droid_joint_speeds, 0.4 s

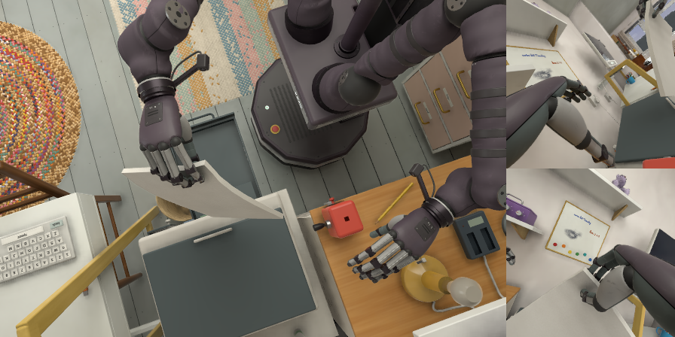R joints -19 49 57 55 -3 36 -29, 542 340 589, -8 74 -67, 24 66 71, 6, tips 15 30 139, 23 52 141, 3 50 140, -12 45 134, -27 49 120. L joints 49 -30 -28 112 71 56 -102, 257 594 449, 67 21 -71, -67 -21 -71, 114, tips 15 25 137, 21 -109 141, 4 -109 140, -13 -110 136, -28 -111 118. Torso joints 404. Camera 470 458 1201, -5 -15 -99, -94 33 0

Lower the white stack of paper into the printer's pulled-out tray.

[0.00, 0.00, 0.00, 0.00, 0.00, 0.00, 0.00, 1.00, 0.000, 0.000, 0.000, 0.000, 0.000, 0.000, 0.000, 0.000, 0.000, 0.000, 0.000, 0.000, 0.000, 0.000, 0.000, 0.00, 0.00, 0.00, 0.00, 0.00, 0.00, 0.00, 0.00, 0.000, 0.000, 0.000, 0.000, 0.000, 0.000, 0.000, 0.000, 0.000, 0.000, 0.000, 0.000, 0.000, 0.000, 0.000, 0.000]
